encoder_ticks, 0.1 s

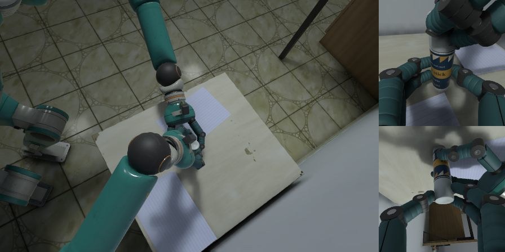R joints 105 35 -43 96 55 -82 -66, 645 72 109, 37 43 -82, -73 68 4, 20, tips 0 -17 144, 12 21 146, -12 20 146. L joints 93 75 -74 104 -141 -6 -58, 643 78 40, 49 -82 -30, -86 -51 -1, 22, tips 0 20 145, 12 -19 146, -12 -20 146. Torso joints 123. Camera 596 -146 697, 4 42 -91, 97 21 14
3245,2451,1556,3135,2672,1119,1292,20,0,-17,144,12,21,146,-12,20,146,3102,2897,1210,3228,443,1978,1388,22,0,20,145,12,-19,146,-12,-20,146,123

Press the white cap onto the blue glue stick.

3236,2451,1552,3135,2667,1125,1291,6,0,9,131,12,-3,136,-12,-4,137,3103,2897,1208,3226,443,1976,1390,7,0,-8,131,12,3,137,-12,4,136,123
